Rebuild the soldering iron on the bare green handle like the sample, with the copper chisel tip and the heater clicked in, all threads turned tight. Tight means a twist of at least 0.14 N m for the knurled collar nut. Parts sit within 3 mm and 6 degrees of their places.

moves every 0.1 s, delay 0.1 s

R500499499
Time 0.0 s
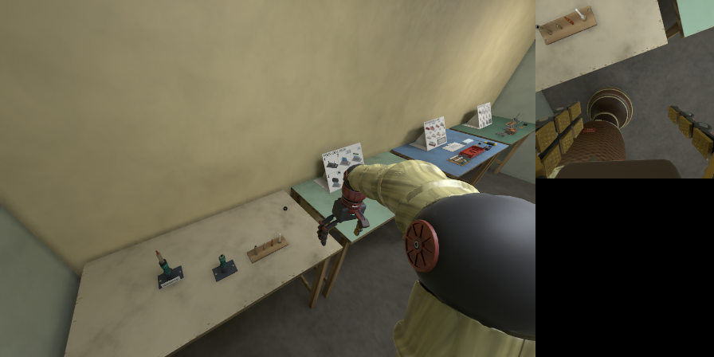C535 R571650369500600500598500522132e551538276

B502499500
R500498499 B507497500
B515495500
B522493500
B528490500
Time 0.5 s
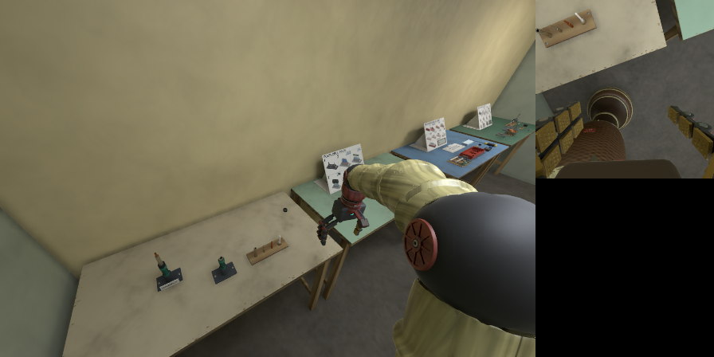C535 R571650370500600500598500522132e551538279

B534488500
B538487500
B541486500
B542485500
B543485500
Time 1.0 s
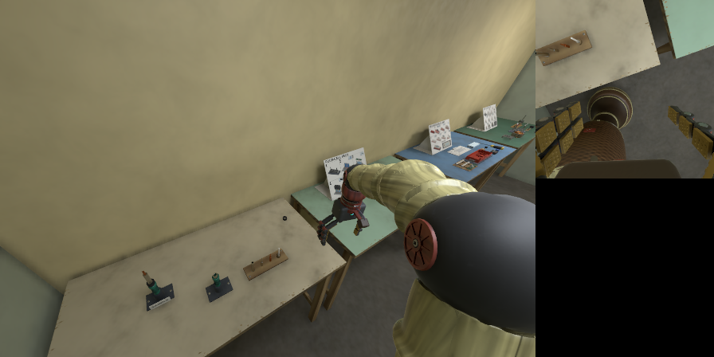C535 R571650370500600500598500522132e551538277

B541485500
B538486500
B534488500
B530490500
B523492500
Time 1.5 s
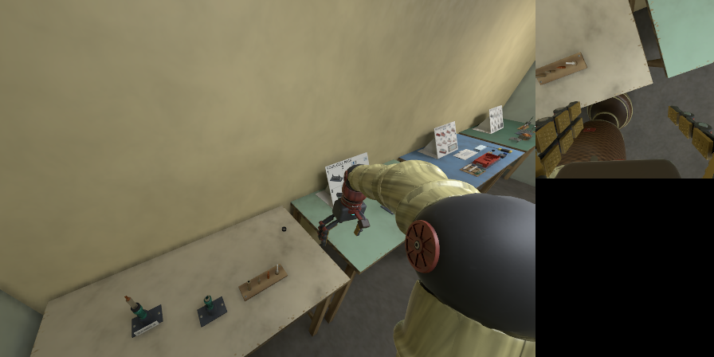C535 R571651369500600500598500522132e551538275

B516494500
B508497500
hold
hold
hold
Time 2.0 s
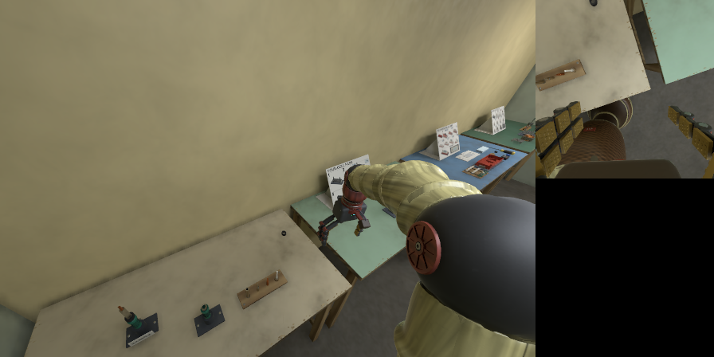C535 R571650368500600500598500522132e551538275

hold
hold
hold
hold
R498499498500500500460
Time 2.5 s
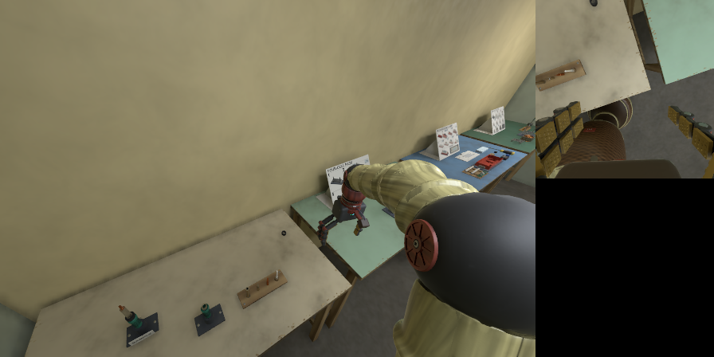C535 R571651369500600500598500522132e551538276

R489505499500499500460
R479513500500498500460
R467522500500496500500
R458528500500494500500
R454531500500493500460
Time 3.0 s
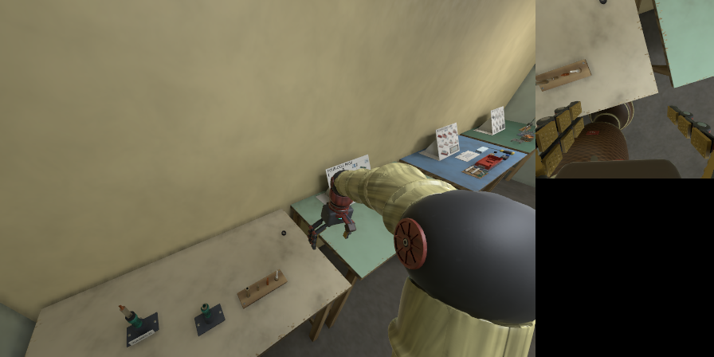C535 R558660370501600499596500527125e549539280

R454531500500493501460
R455532500501493501460
R456533500501493501460
R456534499500493502460
R456535500500493502460
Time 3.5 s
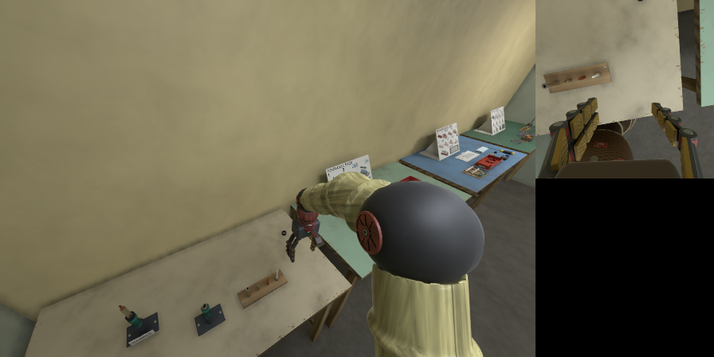C535 R537676371501600499592499538085e544543288

R458537500501493501460
R461538500501494501460
R469537499501495502464
R478534500501495502500
R489527499
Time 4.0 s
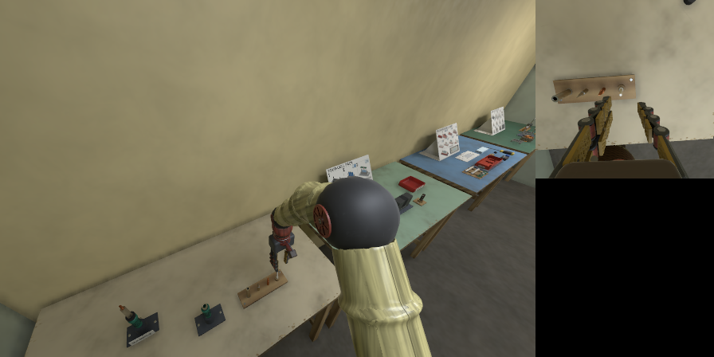C535 R517696371501600499588500548039e535550301

R497518499
R501509499
hold
R501498500500500500500
hold
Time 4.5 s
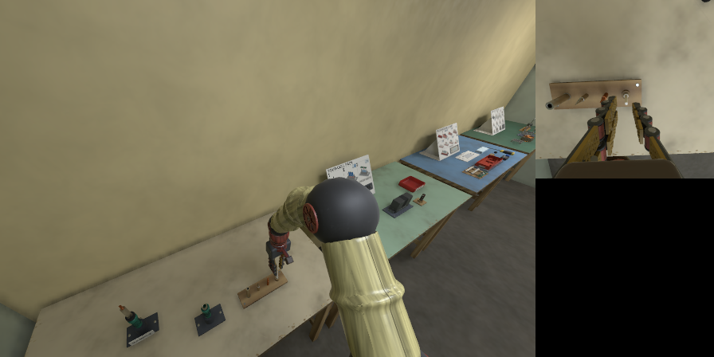C535 R515703371500600500587500549026e532554306

hold
hold
hold
R502498499
R503497499
hold
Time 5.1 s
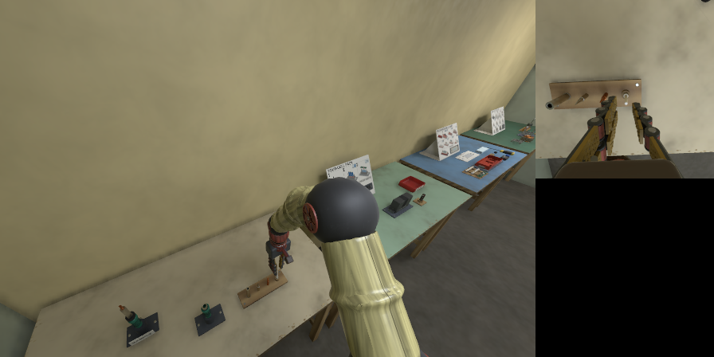C535 R515703371500600500587500549026e533554306

hold
hold
R501507499
R501517500
R502524500
R502525500
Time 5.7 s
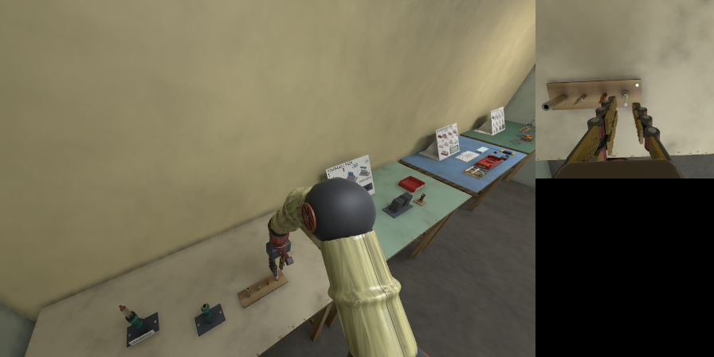C535 R515708372500600499587500549026e532558311

R502525499
R501523499
R501519498
R501513498
R501506499
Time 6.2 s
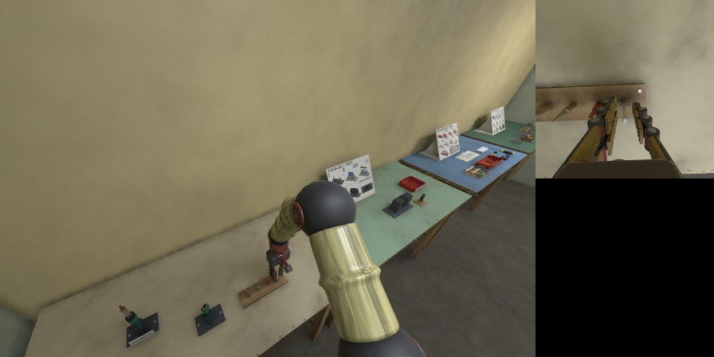C535 R515720371500600499587500549026e530563316

hold
R501498500
R501498500500500500474
hold
hold
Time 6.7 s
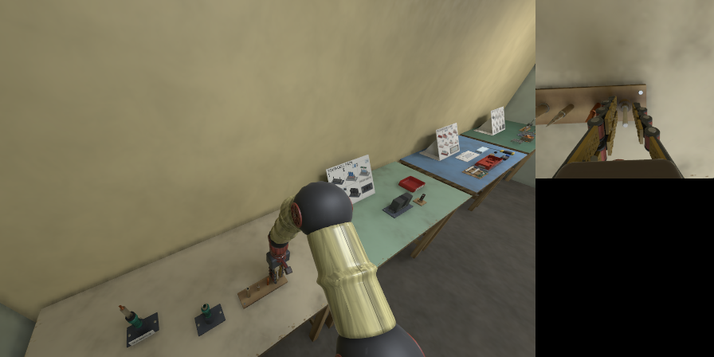C535 R515722372500600499587500549026e530565318

hold
hold
hold
hold
hold
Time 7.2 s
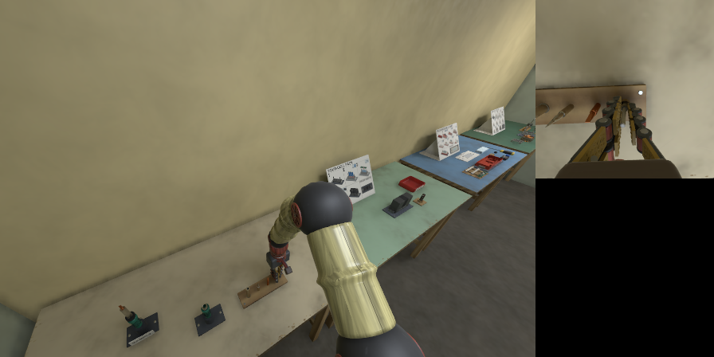C535 R515722372500600500587500549010e529565318

hold
hold
R501487499
R500475499
R498464498
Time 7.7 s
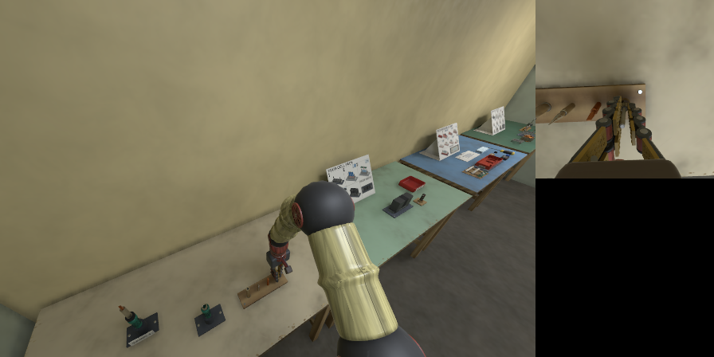C535 R515719371500600500587500549009e530564316

R494459495
R483459489
R472462484
R465468479
R461472478
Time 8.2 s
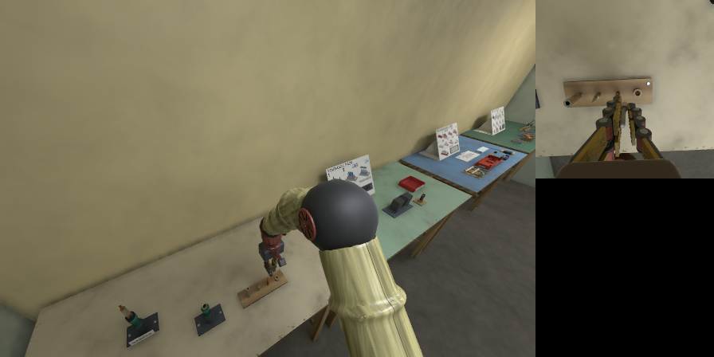C535 R504698365501600500587499549009e529551300

R460475477
R459477476
R458479475
R458482474
R457484474
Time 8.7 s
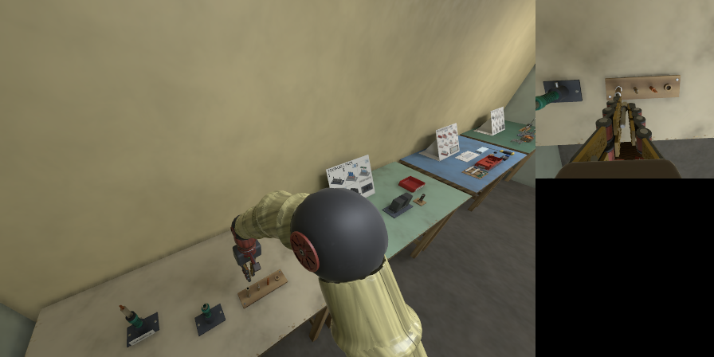C535 R482686353501600500587499549009e524547289

R457486474
R456488474
R455491474
R455496473
R457501474
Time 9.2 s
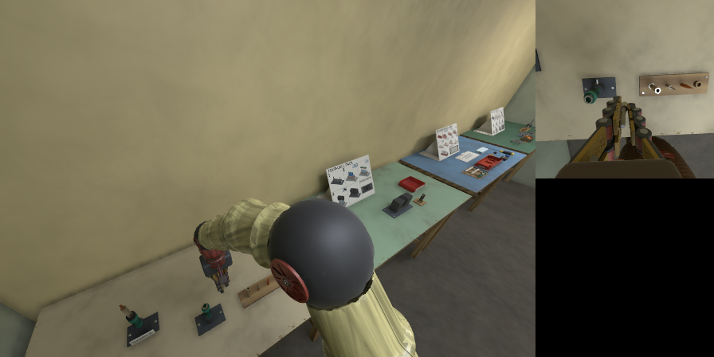C535 R458681340501600500587499549009e517547284

R464509478
R473515483
R486517490
R496515496
R501509499
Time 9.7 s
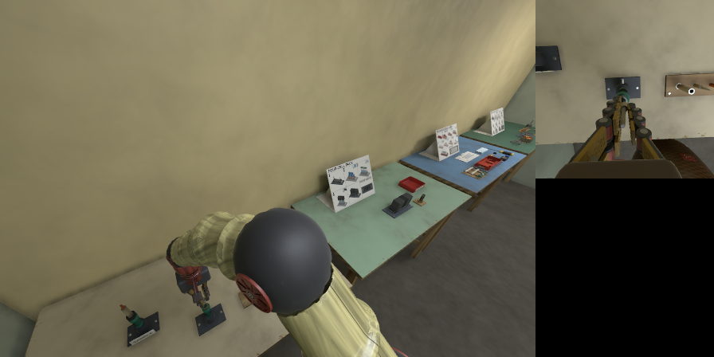C535 R446688333501600499587500550009e509550284

R501502499501500501500
R501498499
hold
R501500499
R500504498
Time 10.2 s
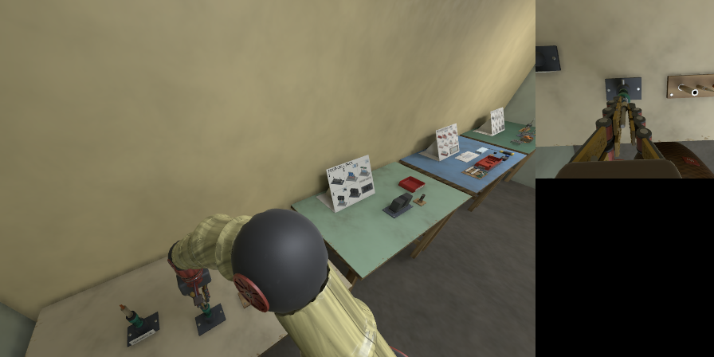C535 R446690333500600500587500550009e508551285

R499509497
R500510497
R501509498
hold
R502505499
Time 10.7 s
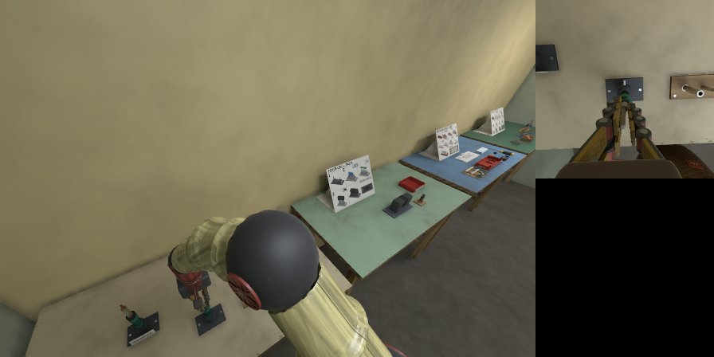C535 R445694332500600500587500550009e505553287

hold
hold
R501501499
R501506499
R501509499
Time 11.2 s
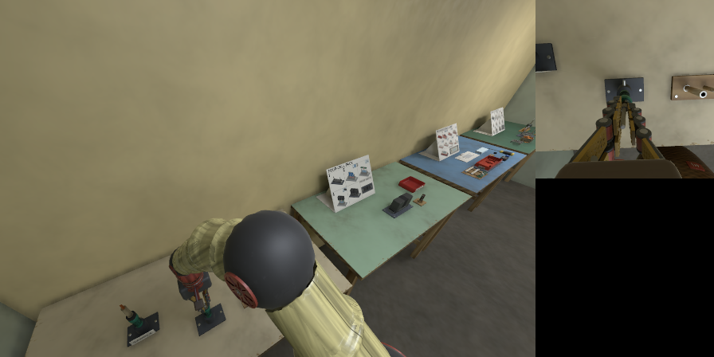C535 R445696332500600500587500550009e505553287

R501511499
R500512499
R500511499
R501506499499499500500
R501501499
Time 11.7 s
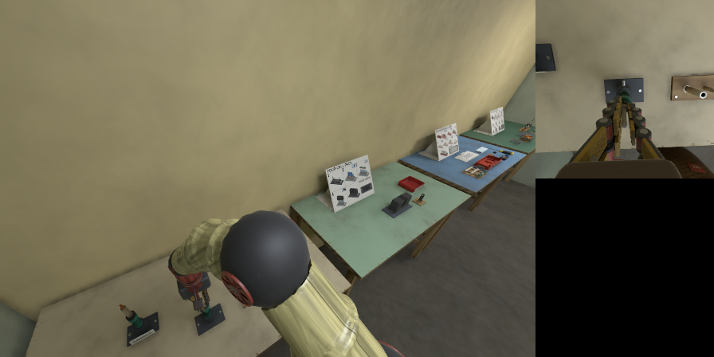C535 R444696333500600500587500550009e503554288

R501497499
R501494498
hold
hold
R500494499500500500514
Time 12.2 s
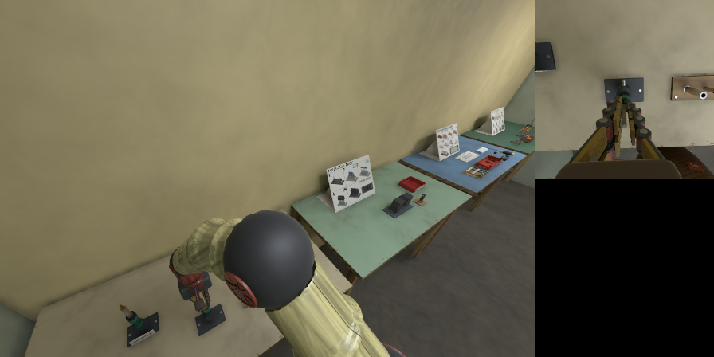C535 R446696332500600500586500550009e505553286

hold
hold
hold
hold
hold
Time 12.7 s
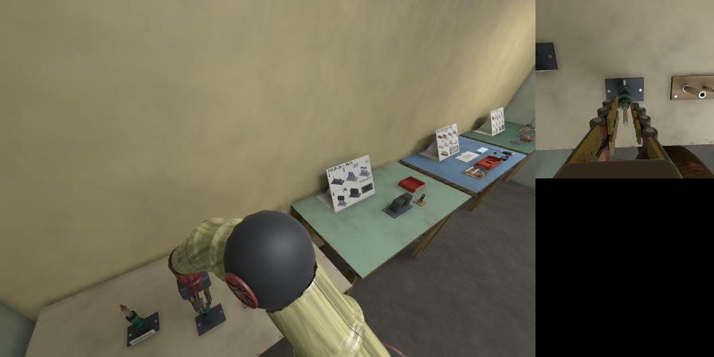C535 R445695332500600500586500550023e505553287

hold
R502498499
hold
hold
hold
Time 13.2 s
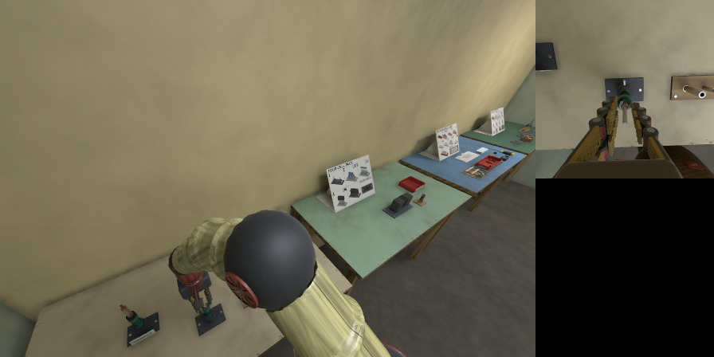C535 R446695332500600500586500550023e505553286

R501487499500500501503
R501474500
R502460500
R506456501
R519461510
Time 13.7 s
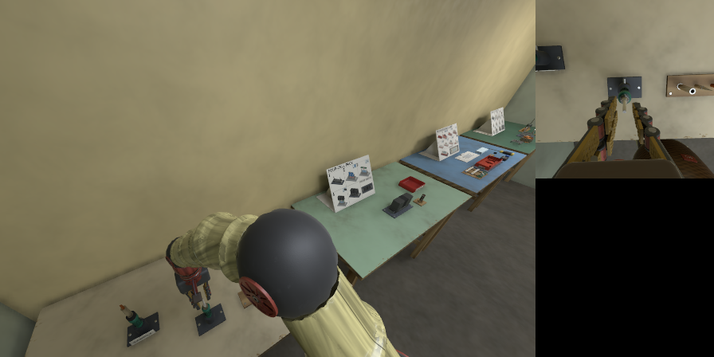C535 R446680332499600500586501550026e513547282

R534472519500501499500
R544486525
R548497527
R549507526
R548510526
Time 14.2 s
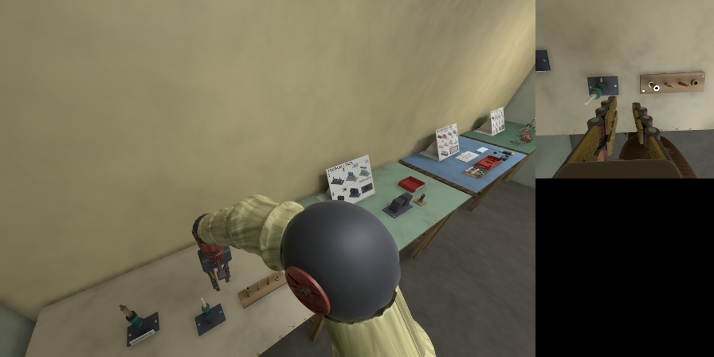C535 R467675345499600499587501549026e523544282

R548514526
R547517525
R546521524
R545524524
R543527523
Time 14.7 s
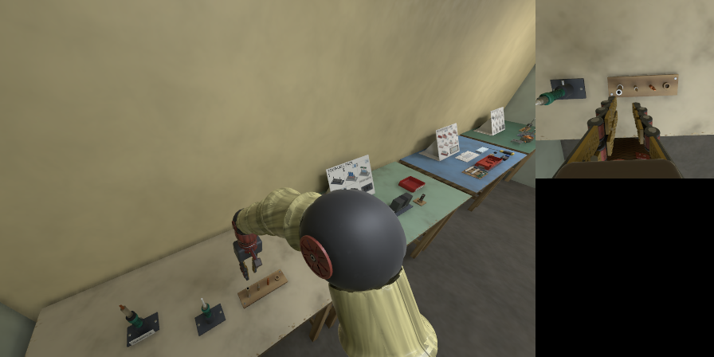C535 R491685358499600499587501549026e528546290

R540531521
R531534515
R521533510
R511527504
R504519501
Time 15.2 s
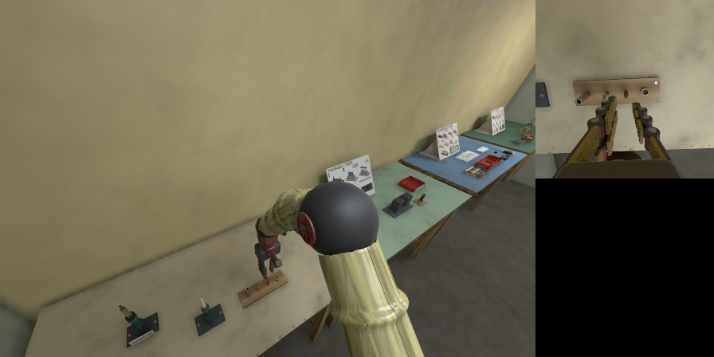C535 R504701365500600499587501549026e529552300

R501509499
R501502498500500500500
hold
hold
R501507500
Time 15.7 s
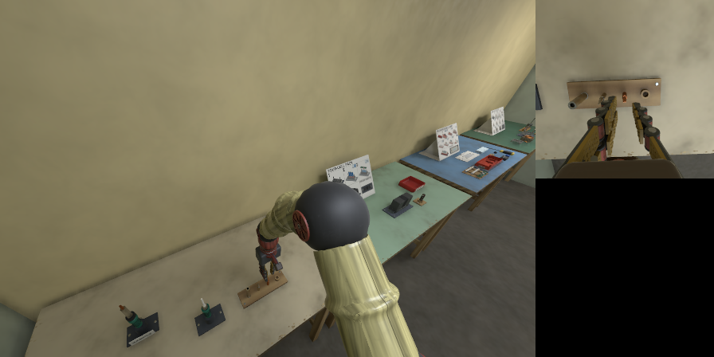C535 R505704366500600500587500549026e528555304

R501516500
R501522499
R501523499
R501523499
R501521499
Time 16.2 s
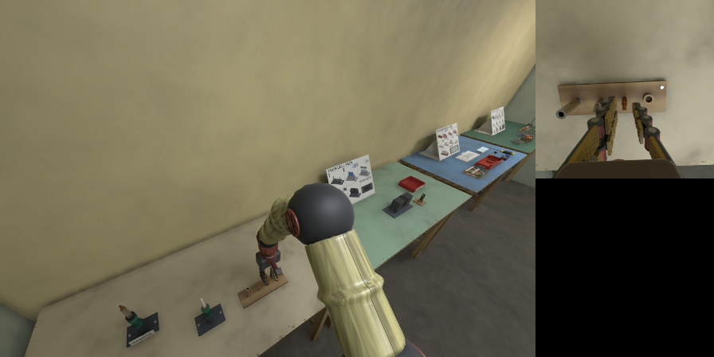C535 R505716366500600499587500549026e525561311

R501517499
R501512499
R501505499
hold
hold
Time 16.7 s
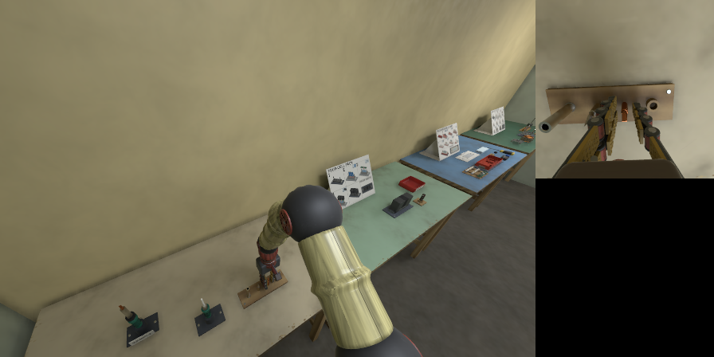C535 R505722365500600499587500549026e524564314

R501498499500500500474
hold
hold
hold
hold
hold
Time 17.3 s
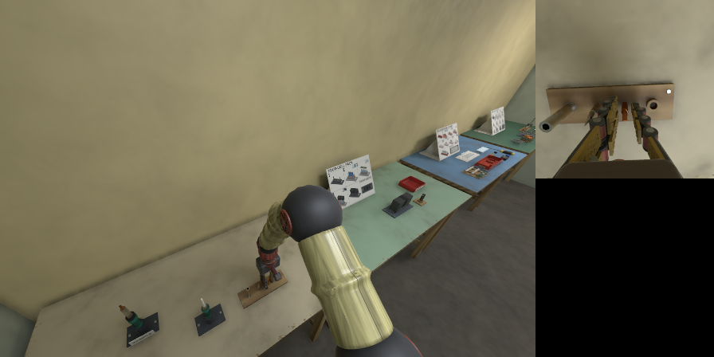C535 R505722365500600499587500549019e524564314

hold
hold
hold
hold
hold
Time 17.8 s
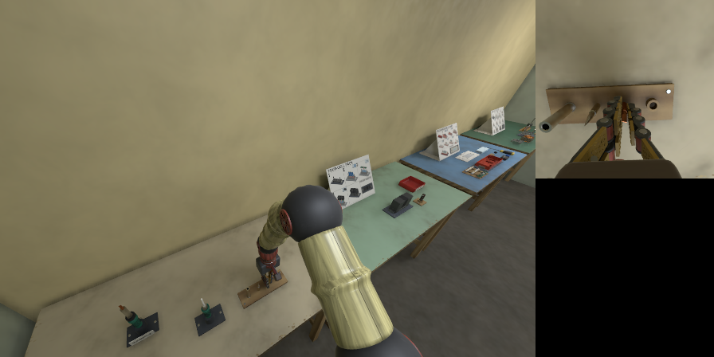C535 R505722365500600499587500549008e524564314

hold
R501486499
R501473499
R499460498
R495454496500499500500
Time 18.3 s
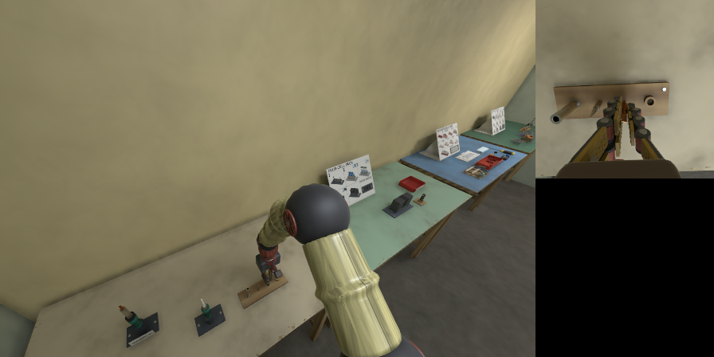C535 R504713365500600500587500549007e526559308

R486451492500497500500
R477452486499495500500
R469456482499495500500
R465460480499495500500
R463463478499495500500
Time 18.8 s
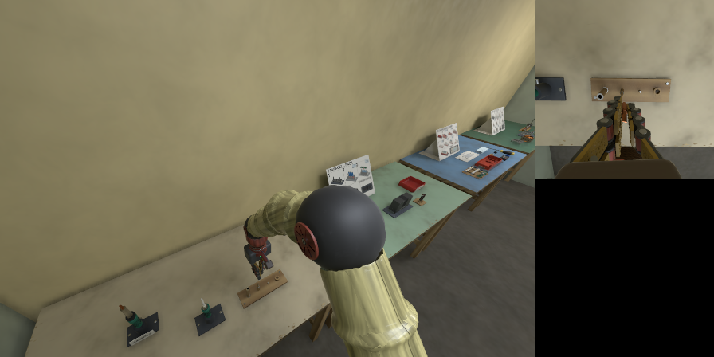C535 R491689358500600501583499556007e527548292

R462466477499495501500
R460469476499495501500
R458471475499495501500
R456474474499494500500
R455478473499494500500
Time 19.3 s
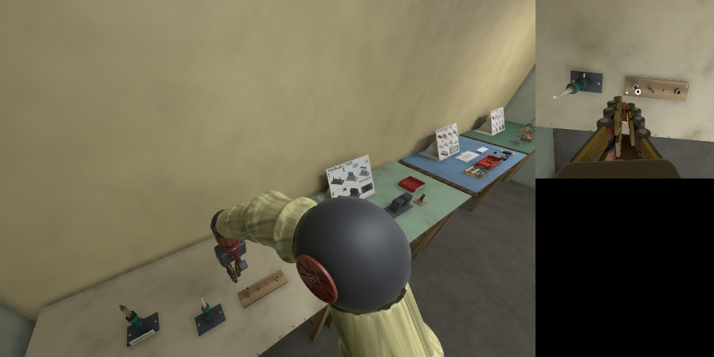C535 R472675347500600500578499563007e525544283

R454483473499495501500
R455488473499495501500
R460499476499496501500
R468509480500497501500
R482516488500498501500
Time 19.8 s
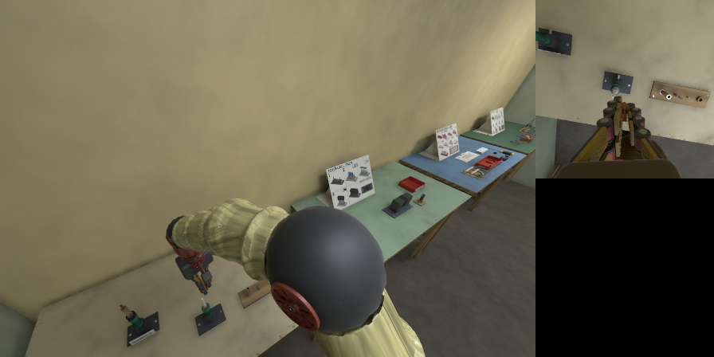C535 R449670335501600500572499569007e518544279

R494515495
R501509498
R502502499
hold
hold
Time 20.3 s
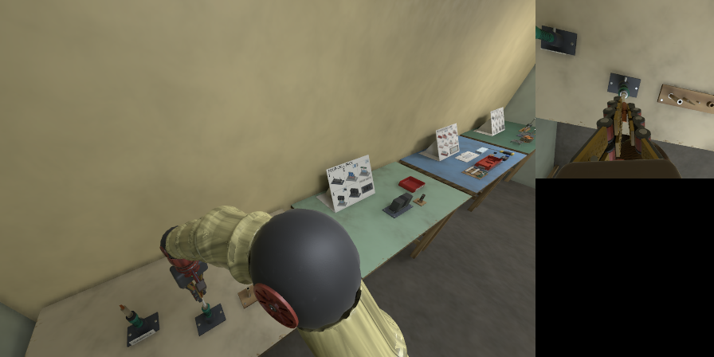C535 R446675332500600500571500570007e514546280

hold
hold
R502502498500497500500
R502506497500495500500
R502509498
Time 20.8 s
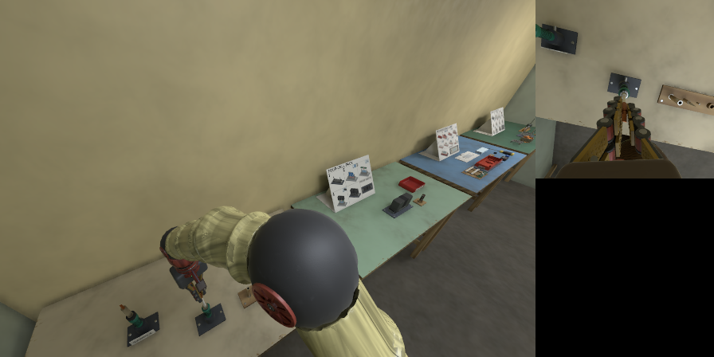C535 R446676332500600500569500572007e514546280

R501508499500499501500
R501505499
hold
R501498499
hold
hold
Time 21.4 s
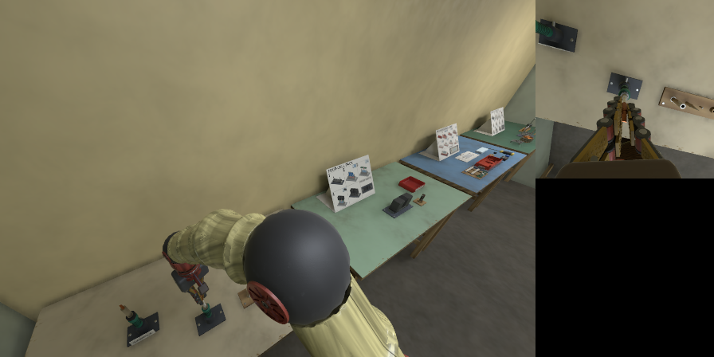C535 R446680332500600500568500573007e512548281

hold
R501504499
R501510499
R501513499
R501511499
R501505499
R501500499
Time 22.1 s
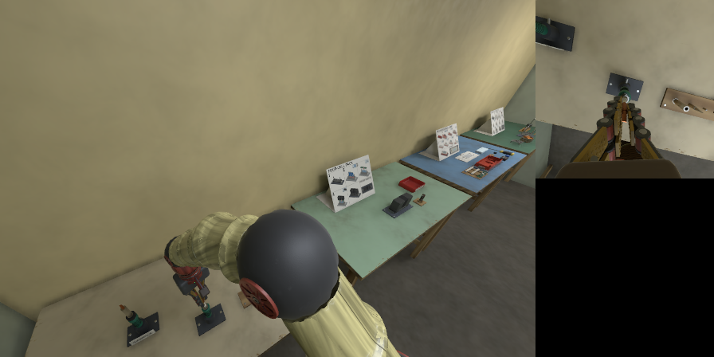C535 R446685332500600500568500573007e510549283

hold
hold
R501499499500500500513
hold
hold
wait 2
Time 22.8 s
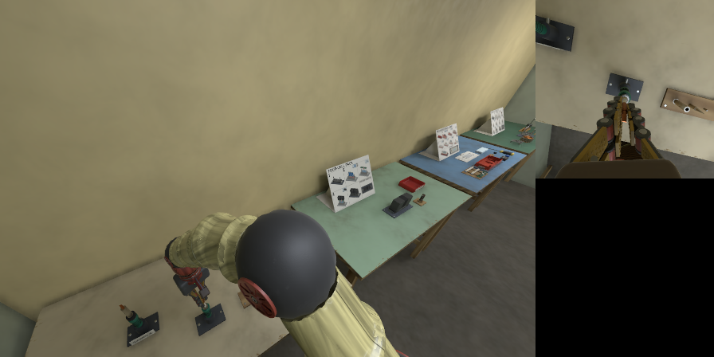C535 R445685332500600500568500573008e510550283

hold
hold
hold
hold
hold
R501487499500500500509
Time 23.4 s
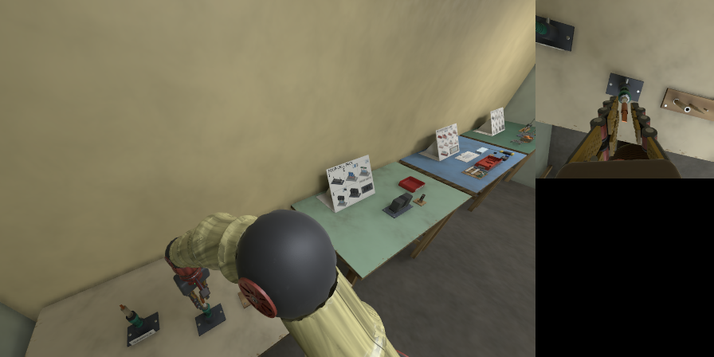C535 R446685332500600500568500573021e510549283

R501473500
R504460501500501500500
R510457504500503500500
R524470513500505500500
R538490521499507500500
